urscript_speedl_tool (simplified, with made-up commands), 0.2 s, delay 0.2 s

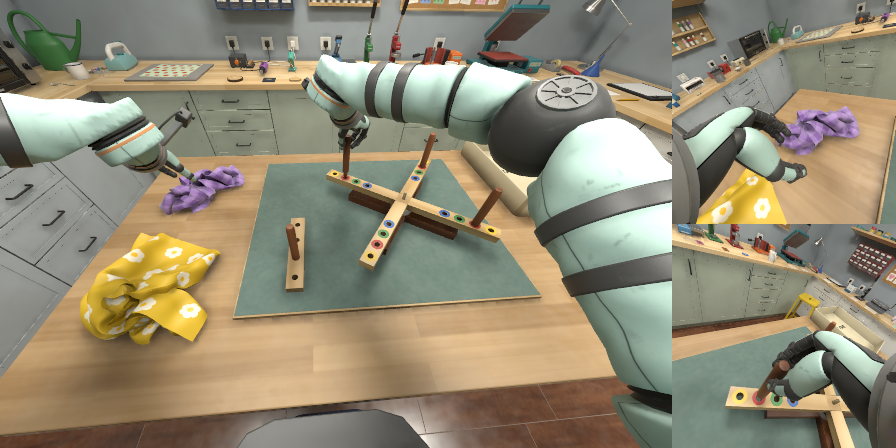R 35 280 532, -22 93 29, 83 2 56, 14, tips 13 24 104, 20 50 105, 6 51 105. L -328 290 408, 19 90 40, 90 0 -43, 43, tips 12 -12 105, 20 -67 106, 5 -67 105. Base. Head -5 37. Camera 454, 1 74 68, 100 -2 0

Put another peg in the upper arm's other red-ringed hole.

right: speedl(in_tool([-0.013, 0.002, 0.019, 0.00, 0.00, 0.00]), a=5)
right: rq_move(220)
right: set_thumb([0.000, 0.000, 0.000])
right: set_index([0.000, 0.000, 0.000])
right: set_middle([0.000, 0.000, 0.000])
left: speedl(in_tool([0.000, 0.000, 0.000, 0.00, 0.00, 0.00]), a=5)
left: rq_move(120)
left: set_thumb([0.000, 0.000, 0.000])
left: set_index([0.000, 0.000, 0.000])
left: set_middle([0.000, 0.000, 0.000])
set_base([0.000, 0.000, 0.00])
set_head([0.00, 0.00])
